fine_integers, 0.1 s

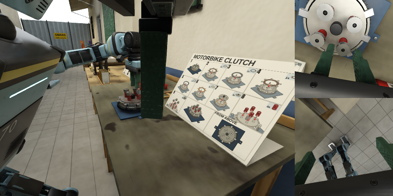R 399 -338 253, 0 0 -100, -35 -94 0, 110. L 476 274 114, 0 0 -100, -37 93 1, 34. Base. Camera 389 -398 307, 21 91 -36, 98 -22 1
39853,-33824,25254,30900,-5644,5,11000,47602,27371,11359,5915,-30828,-75,3424,0,0,0

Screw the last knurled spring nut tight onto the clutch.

39811,-33805,25274,30901,-5644,8,11000,46639,28999,13935,5922,-30826,-69,7024,0,1,0
